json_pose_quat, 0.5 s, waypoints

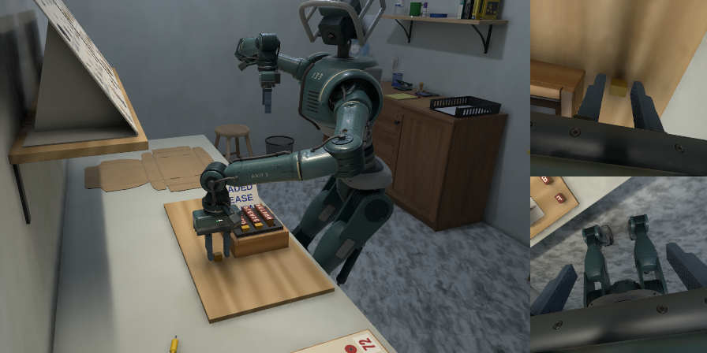R 272 -50 290, 0 0 -100, 0 -100 0, 110. L 432 481 35, 0 0 -100, 96 30 0, 32. Base. Camera 386 1398 628, -7 -92 -39, -100 7 1
{"right": {"position": [0.272, -0.050, 0.290], "rotation": [0.000, -1.000, 0.000, 0.000], "gripper": 0.110}, "left": {"position": [0.432, 0.481, 0.035], "rotation": [0.000, 0.594, 0.805, 0.000], "gripper": 0.032}, "base": [0.000, 0.000, 0.000]}

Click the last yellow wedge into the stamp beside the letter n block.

{"left": {"position": [0.432, 0.481, 0.037], "gripper": 0.010}}
